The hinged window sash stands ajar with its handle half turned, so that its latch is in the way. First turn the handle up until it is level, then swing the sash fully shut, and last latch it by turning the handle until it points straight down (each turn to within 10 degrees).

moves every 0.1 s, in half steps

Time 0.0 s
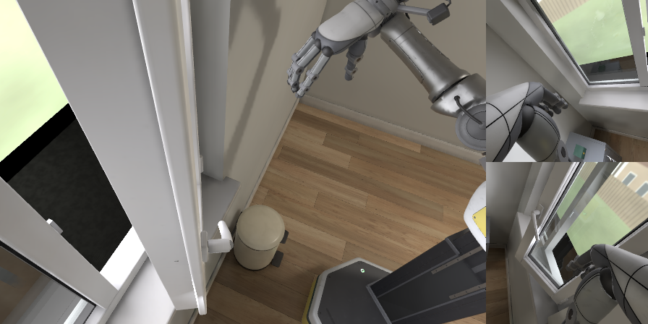C554 R553595371500600500407500463104t509490633i525612635m507613635r489613631e599595446 L543581232500600500593500537104t509510633i525388635m506387635r489387631e632567190

R504498499 L504498499
R498504491495502504500t501503501i500497501m500496500r500496500
R489512478488504507500t501507501i500493501m500493500r500493500
R477522467479504509500t502510500i500490500m500490500r500490500
R471528459474506512500t502511500i500490500m500489500r500489500
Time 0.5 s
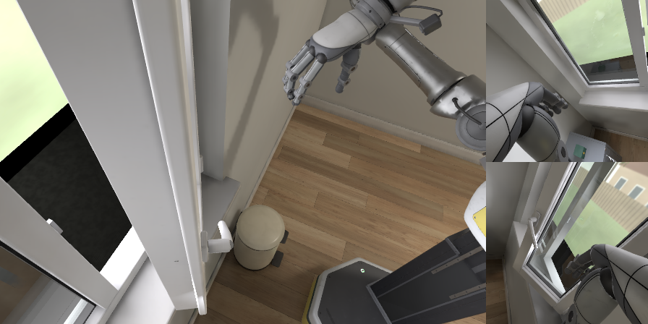C554 R548599366495599489406492466088t510499634i525603636m506604635r489604631e597601446 L544581232500600500593500537104t509510633i525388635m506387635r489387631e632567190

R468534454471508515500t502509499i500491499m500489500r500489500
R467536450468508517500t501509500i500491500m500489500r500489500
R464536447465508517500t502510500i500490500m500489500r500489500
R464536447465508517500t502510500i500490500m500489500r500489500
R464538447467508515500t502511500i500489500m500489500r500489500
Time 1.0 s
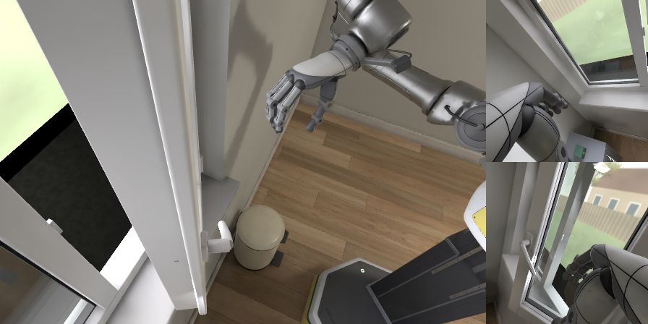C554 R537609352480590462407470478057t513514634i525588636m506587635r489587631e592621443 L544581232500600500593500537104t509510633i525388635m506387635r489387631e632567190

R464538447467510515500t502511500i500489500m500489500r500489500
R464540447467510515500t502510501i500489500m500489500r500490500e487598467
R463540445466510518500t501509501i500495500m500495500r500495500
R463540445466510518500t500502500i500495500m500496500r500496500
R463540445467508515500t500503500
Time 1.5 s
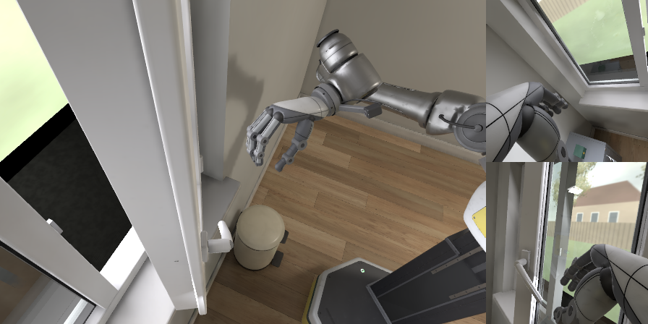C554 R526619337464571440412453498034t514525634i525576636m506575635r489576631e590645435 L543581232500600500593500537104t509510633i525388635m506387635r489387631e632567190

R463540445467508515500t500503499i500496500m500498500e504612436
R463542445468510517500t501508498i500495499m500497499e511618426
R464542447468510517500t500501500i500499500m500499500
R467540447469508516500i500501500m500501500
R469534453472508513500
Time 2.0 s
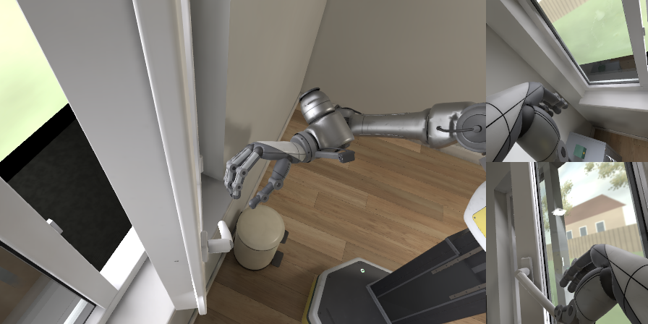C554 R515628323451546426419444519029t515528634i525573635m506574635r489575631e593673417 L543581232500600500593500537104t509510633i525388635m506387635r489387631e632567190

R475530461476508511500m500501500
R485520474483506508500
R495508486
hold
hold
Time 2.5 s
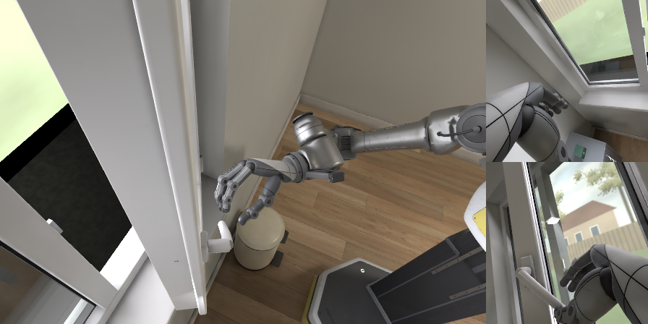C554 R511631318447536424422443527030t515528634i525574635m506574635r489575631e597683406 L544581232500600500593500537104t509510633i525388635m506387635r489387631e632566190

hold
hold
R504498499
R506496498
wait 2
R500498497
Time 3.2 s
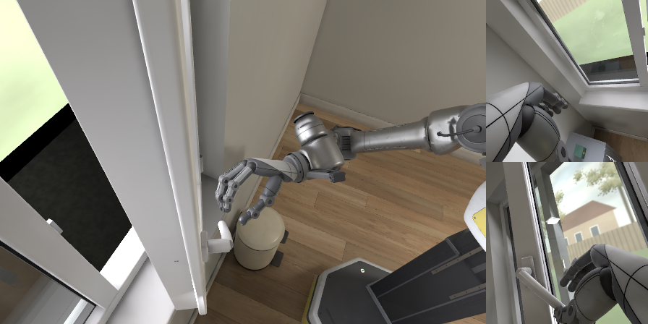C554 R512631318447536424422443527030t515528634i525574635m506574635r489575631e597683406 L544581232500600500593500537104t509510633i525388635m506387635r489387631e632567190

R490508480
R479516463501498502500
R473520455
R476518458t500502500i500498500m500498500r500498500
R483512468t501505500i500495500m500495500r500495500
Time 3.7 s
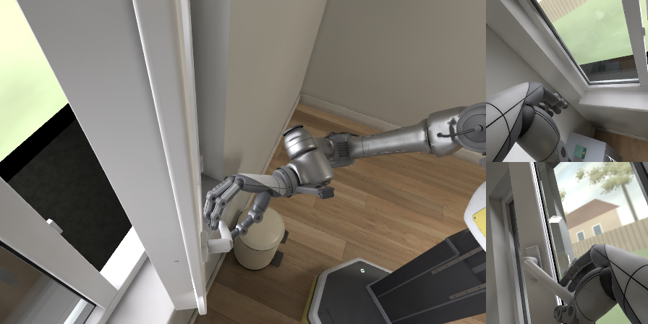C554 R506635310447537423423442526030t515528634i525573635m506574635r489574631e593684399 L543581232500600500593500537104t509510633i525388635m506387635r489387631e632567190

R491506479i500495500r500495500
Rt501505500i500495500m500495500r500495500
R502498499t501504500i500495500m500495500r500495500
Rt501504500i500495500m500495500r500495500
Rt501504500i500494500m500495500r500495500
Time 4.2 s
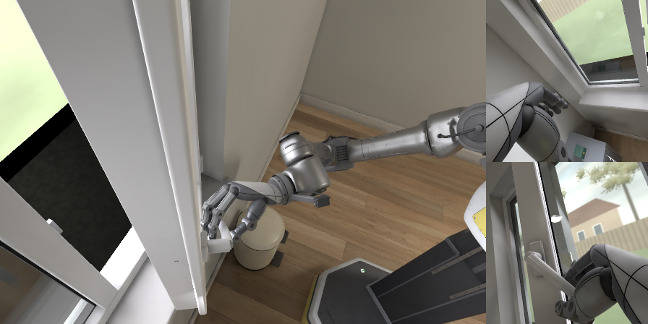C554 R504636307447537423423442526014t516535634i525565636m506566635r489566631e592685397 L544581232500600500593500537104t509510633i525388635m506387635r489387631e632566190

Rt501504500i500494500m500495500r500495500
Rt501504500i500494500m500495500r500495500
Rt501504500i500494500m500495500r500495500
Rt501504500i500499499m500495500r500495500
R506496501t501504500m500495500r500495500
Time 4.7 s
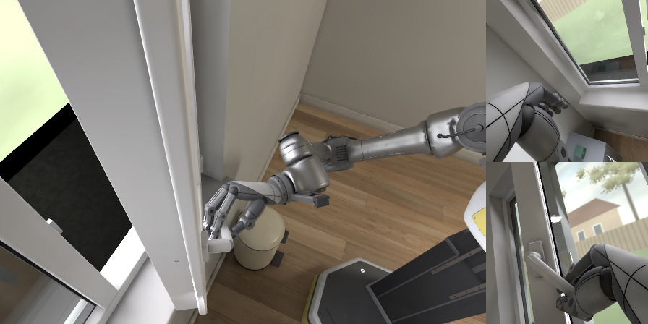C554 R504636307447537423423442526002t517541634i525560636m506559635r489559632e592685397 L543581232500600500593500537104t509510633i525388635m506387635r489387631e632567190

R505492506508500501500t501504500m500496500
R502486513518500504500t501504500e479472521
R500478520526500505500t501512496i499493498m500497498r500497500
R498472524531500504500t503528488i497486495m500494496
R499464528534500505500t506541479i496481491m499492494
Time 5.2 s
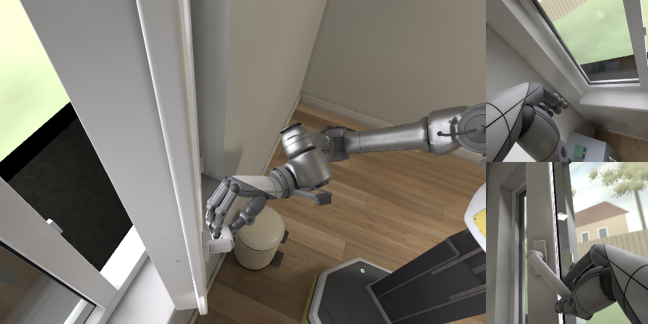C554 R504635309447548431424437515003t516535636i524556634m506553634r489553632e587677403 L544581231500600500593500537104t509510633i525388635m506387635r489387631e632567190

R499454536535500506500t506543479i497485492m499494496
R500444543536500508500t506544479i497487493
R503438543538500507500t506544479i495489494e453408538 L507494515
R503434538538498507500t506542480i497488494m500498499
R503434528538498507500t505541481
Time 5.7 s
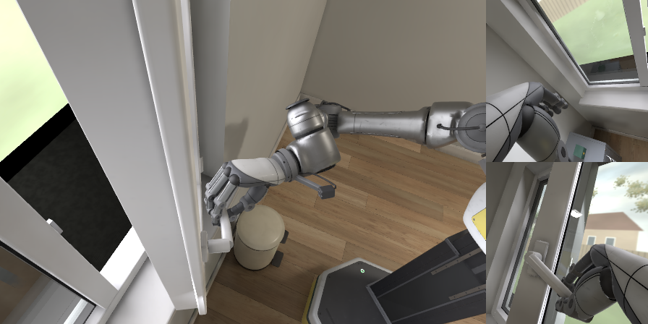C554 R503629314444566450426433495000t516537635i523554633m505549631r489553632e577659411 L543581231500600500593500537104t509510633i525388635m506387635r489387631e632566190

R505436519535498506500t505540481i499486493 L507498502
R505436516532498506500t505540481
R507434512532498506500t505541481
R509424508529498505500t505541481i495488494 L508496504
R494436502518504504500t505541481e466454475
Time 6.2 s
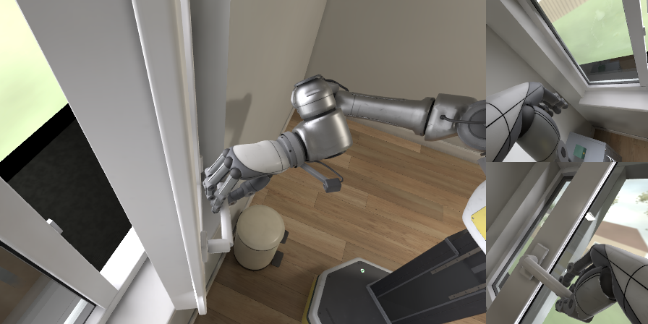C554 R502620317441576472428435476000t516537635i527554633m505548631r489553632e569641413 L543581232500600500593500537104t509510633i525388635m506387635r489387631e632566190

R472454496507510502500t505540481e469482456
R444464492501520502500t506541480e466486445
R426464491501526502500t506541480i497487493
R420460498503530500500t506541480 L507498500
R422464499503530500500t505541480e463452445
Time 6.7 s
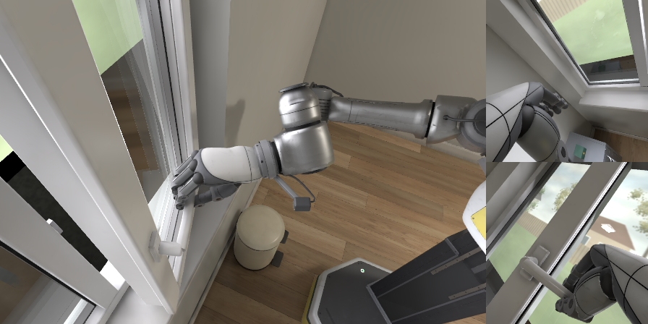C554 R485619315438577487424436487000t516537635i520553633m505548631r489553632e561638400 L543581232500600500593500537104t509510633i525388635m506387635r489387631e632566190

R424466505501530502500t505540481e465404471
R427468510502530503500t505540481e468370481
R441470515501526502500t505540481e477388480
R455472514500520500500t505540481e484420472
R462478513500516500500t505539481e488440471 Le492506503
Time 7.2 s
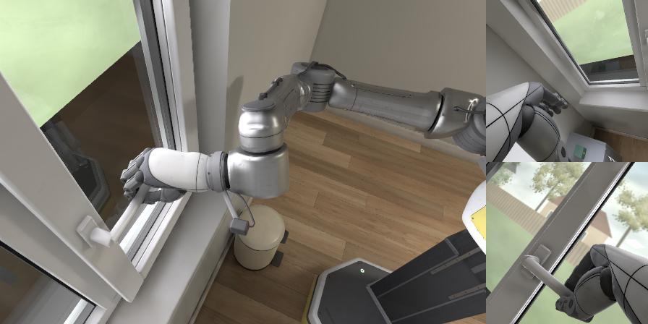C554 R466620318436577504423436505000t516538635i519553632m505548631r489553632e555615395 L543581231500600500593500537104t509510633i525388635m506387635r489387631e633566189

R465490514501514502500t504530488i503490496e488454471
R482496509t501510497i501496499m500499500e491472479 L508496501
R488500507500504500500t500499500i499502500m500501500e495490484
R488504507i497502500r500501500e497494490
Rt500500499i499503500m500502500r500502500e500500493
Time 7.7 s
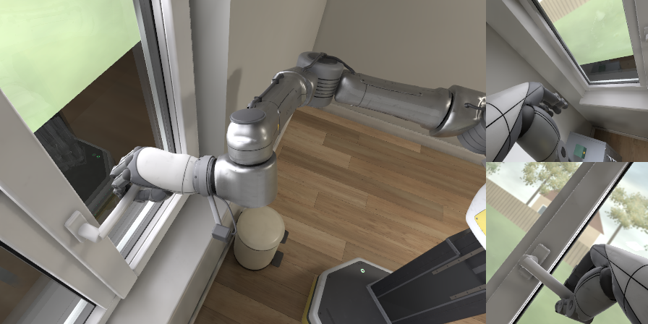C554 R462620319436576509425435510000t516534635i519553632m505548630r489553632e554609391 L544581231500600500593500537104t509510633i525388635m506387635r489387631e632566190

R496502505i499503501m500503501
Rt500502499i500506501m500507502r500505500
Rt500499499i500511502m500513502r500508500
Rt499496499i501515502m501517503r500513500
R504498499t499495499i503514502m501511502r500516500
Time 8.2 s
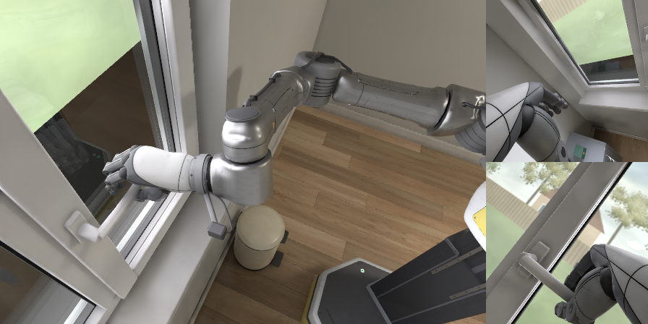C554 R460620320436576509424435510015t515531634i519565634m505561633r489562631e554609392 L543581232500600500593500537104t509510633i525388635m506387635r489387631e632566189

Rt499495499m501511502r500511500
R506498498499500498500t500498500i504504500r500506500 L503498500
R519488495496510495500t500501500i503500500m500505501e495480481
R537474492494520492500e492458466
R544466492494526489500t500501501e494452462
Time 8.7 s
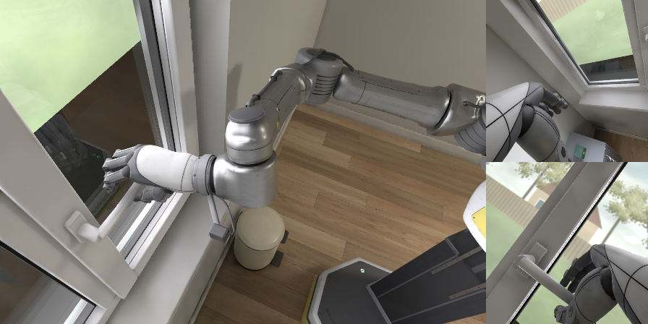C554 R464619320439579511423438517028t515528634i524572635m506572635r489573631e553604389 L543581232500600500593500537104t509510633i525388635m506387635r489387631e632567190

R541466491493526488500e494452459
R531466491493524488500e494450452
R524470495493522488500t500502500m500499500r500498500e497454457
R512482499495516494500t501505500i500496500m500495500r500495500e498466464
R501496502t501506500r500495500e499480478
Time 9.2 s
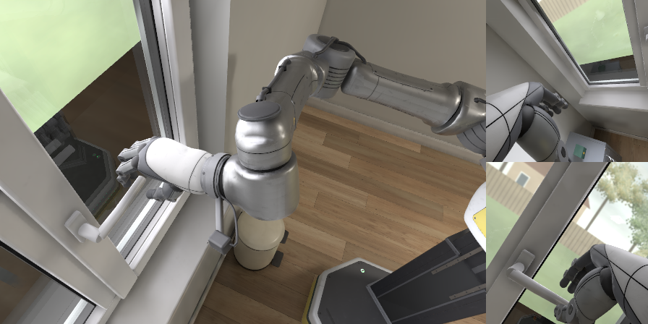C554 R471612318449584517423447536025t515530634i524571635m506571635r489571631e553592381 L544581232500600500593500537104t509510633i525388635m506387635r489387631e632566190

Rt501505500m500495500r500495500e499494488
R500498503t501505500i500496500m500495500r500495500
Rt501505500i500496500m500495500r500495500
Rt501505500i500496500m500495500r500494500 L504498499
Rt501505500i500496500m500495500r500494500
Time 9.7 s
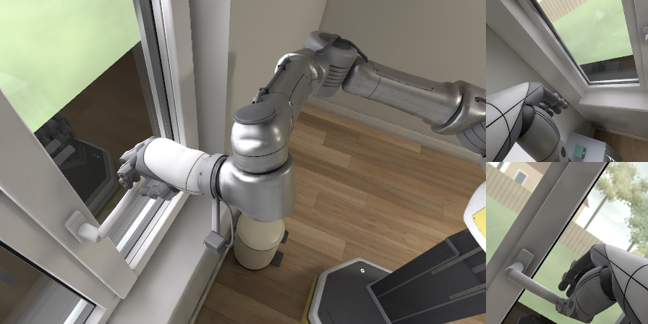C554 R470612319449584517424447536009t516538634i524565635m506563635r489563632e553591381 L544581232500600500593500537104t509510633i525388635m506387635r489387631e632567190

Rt501505500i500496500m500495500r500494500
Rt501505500i500496500m500495500r500494500
Rt501505500i500496500m500495500
Ri500496500
R497508502502500499500i500495500
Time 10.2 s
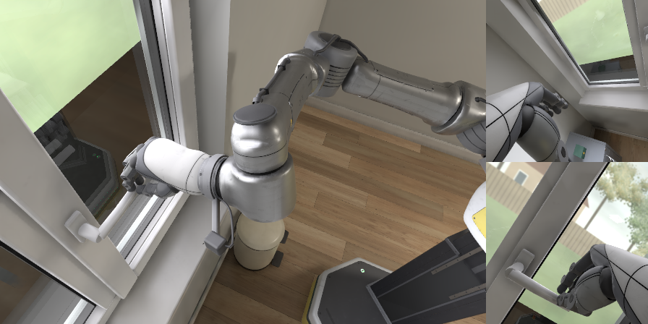C554 R470612319449584517423447536000t518545635i525559635m506556636r489555632e553591381 L543581232500600500593500537104t509510633i525388635m506387635r489387631e632567190

R488520507i500498500e501496494
R487528510494500502500t501510496i499496498m500497498e502492503
R488534511485500507500t502516494i499494497m500499500e504498515
R488550511476500508500t502515495e500520520
R483564511470500510500t501507498i499496499m500501502r500498501
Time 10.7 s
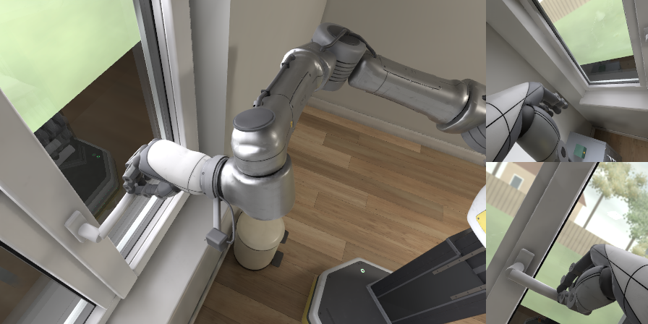C554 R470615319445583509426446541000t518549633i525560636m506550632r489553630e554589384 L546581231500600500593500537104t509510633i525388635m506387635r489387631e632567190

R478576507464500509500
R476580501463498511500t500504499
R474578495463498511500t500505498i499494498
R474576489464500509500t500505498
R472574483464500509500t500506498
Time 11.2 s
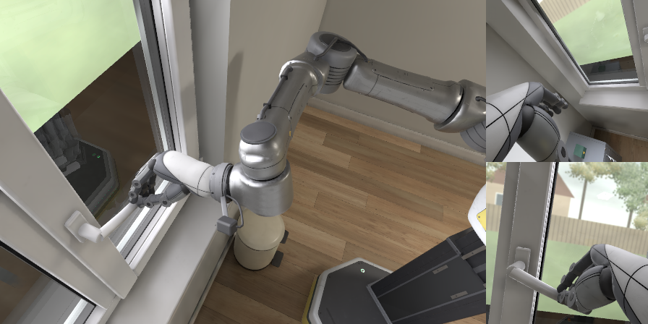C554 R469625318434573483433453558000t518548634i525560636m506548631r489549631e554600391 L546580232500600500593500537104t509510633i525388635m506387635r489387631e631567190

R469572479466498511500t500506498
R467568473464498512500
R466564468464498512500e492524483 L488504497
R464560459464498512500e491478464
R463556455466498511500e489444446
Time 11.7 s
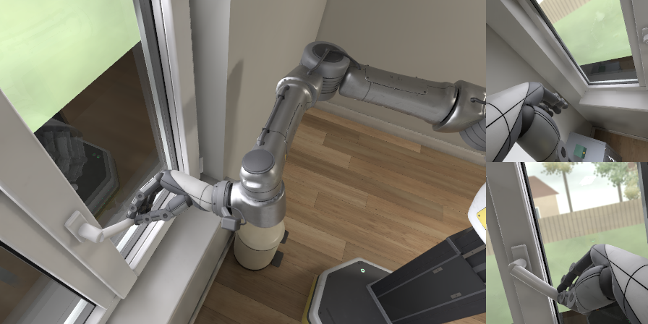C554 R467634314424553461439465571000t518547634i525561636m506548632r489550631e554604391 L546580233500600500593501537104t509510633i525388635m506387635r489387631e631567190

R462550453466498511500e488438428
R463542455466498511500e491440422
R463538455466498511500e491448406
R461532452466498511500e494454394
R461528449467500513500e498470388
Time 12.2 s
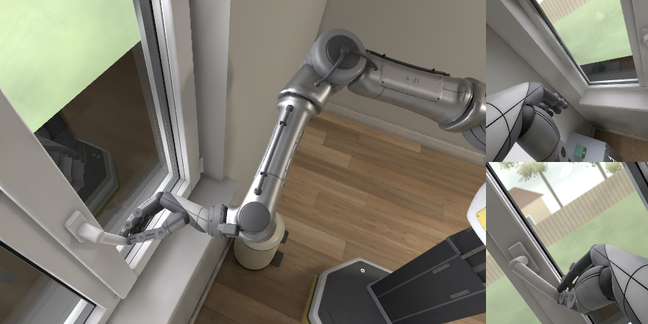C554 R463640307419526447442483580000t518547634i525561636m506548632r489551631e552589374 L545580233500600500593500537104t509510633i525388635m506387635r489387631e631567190

R461524449467500513500e500486392
R462518451471498512500e502500403
R463512455476498508500e503506418
R467508463486498505500e502510443
hold
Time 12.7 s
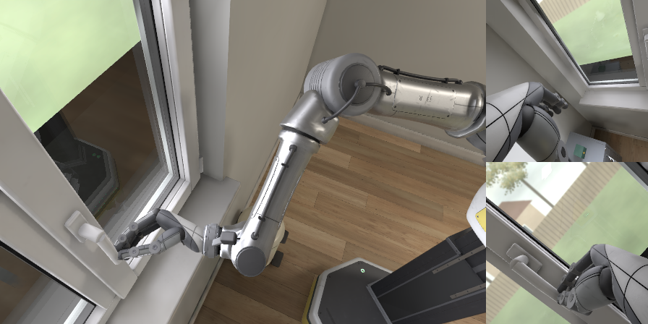C554 R461642301418504444443497582000t518547634i525560636m506549632r489551631e553586356 L545580232500600500593500537104t509510633i525388635m506387635r489387631e631567190

hold
hold
R490504487
R511504502t500505499i499495499m500503502e504484505
R541504511t500501500i500498500m501500500e507470510
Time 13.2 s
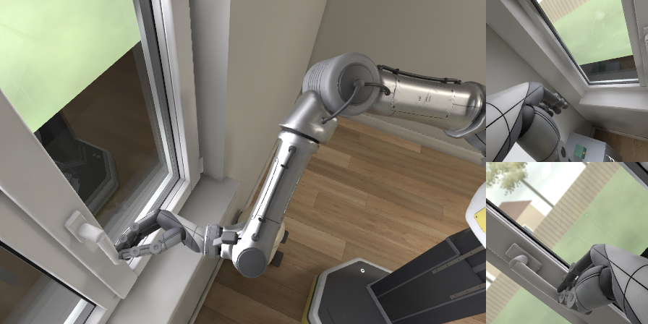C554 R461642301418504443443497582000t518549634i525561636m506551633r489551632e553584356 L543581232500600500593500537104t509510633i525388635m506387635r489387631e632567190

R575498519500500500500t500498501i500500499m500498499e508466514
R597488519t499495500i500503500m500504500r500504500e508468511 L516492505
R604488511t499492500i500506499m500509501r500510500 L519490508
R587492499t498489500i500508500m500515503r500517502
R560498487t498486501i500510500m500511502r500511500
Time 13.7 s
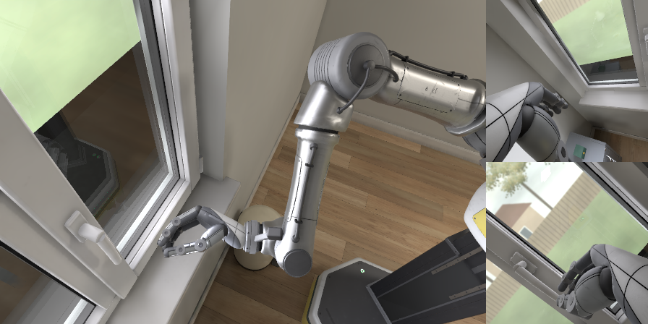C554 R483642304418504443443497582004t517541634i525565635m506558634r489560632e555576359 L545580232500600500593500537104t509510633i525388635m506387635r489387631e632566190

R528502487t498488500i500511500m500514501r500511499
R507502490t498488500i500511500m500513501r500511499
Rt498489500i500511500m500515501r500513500
Rt498488500i500511500m500513500r500512500
Ri500507500r500509500
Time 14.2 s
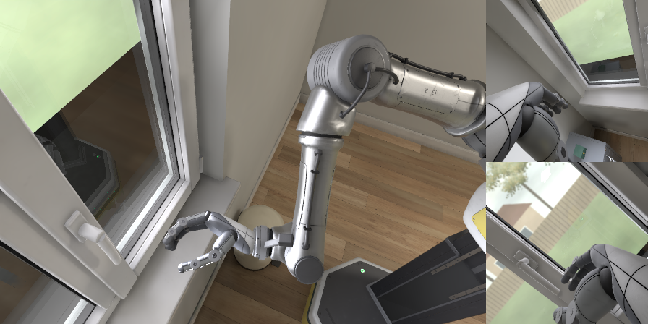C554 R485643301418505443443497582041t514523635i525582636m506579636r489579632e555576357 L543581231500600500593500537104t509510633i525388635m506387635r489387631e632567190

Ri500503500
R504498502i500499500
hold
hold
R503498500
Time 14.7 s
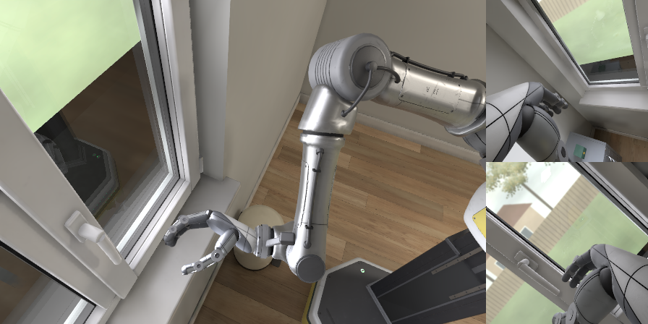C554 R486642302418504443443497582049t513518634i525584636m506583635r489584632e555576357 L543581231500600500593500537104t509510633i525388635m506387635r489387631e632567190

hold
L505498504
hold
hold
hold
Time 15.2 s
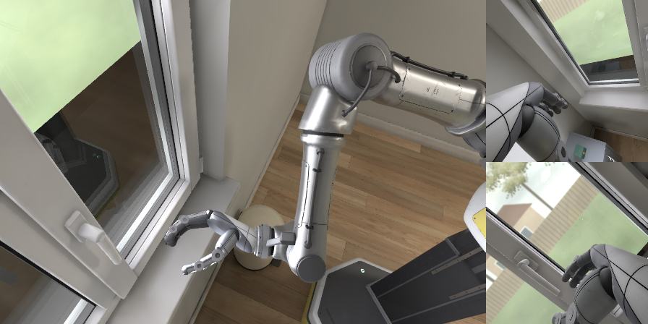C554 R486642302418504443443497582049t513518634i525584636m506583635r489584632e555576357 L544581232500600500593500537104t509510633i525388635m506387635r489387631e632567190

hold
hold
hold
hold
hold
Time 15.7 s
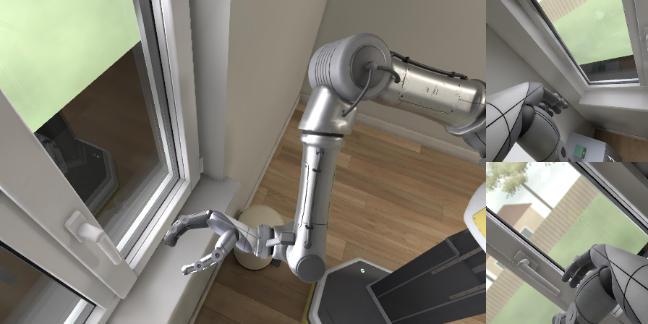C554 R486642302418504443443497582049t513518634i525584636m506583635r489584632e555576357 L544581232500600500593500537104t509510633i525388635m506387635r489387631e632567190

hold
L503498500
done
